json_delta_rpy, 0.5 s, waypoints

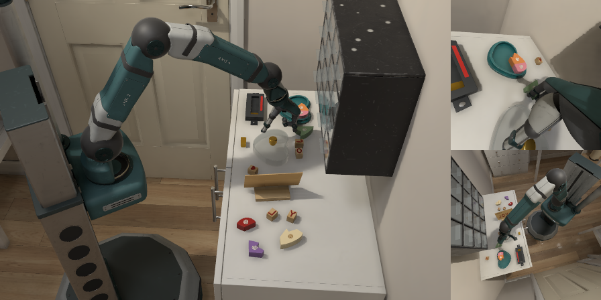R 597 -76 845, -26 4 -97, 95 -16 -26, 67, tips 15 -9 124, 15 103 125, 7 44 74. Base. Camera -44 -1013 1855, 31 65 -70, 89 -45 -2

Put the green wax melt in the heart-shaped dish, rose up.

{"arm": {"position": {"x": 12.8, "y": 4.7, "z": -13.9}, "rotation": {"roll": 0.0, "pitch": 0.1, "yaw": 0.5}, "thumb": {"thumb_x": 0.2, "thumb_y": 0.2, "thumb_z": 0.3}, "index": {"index_x": -0.6, "index_y": 0.2, "index_z": 0.2}, "middle": {"middle_x": 0.0, "middle_y": 0.0, "middle_z": -0.7}}}
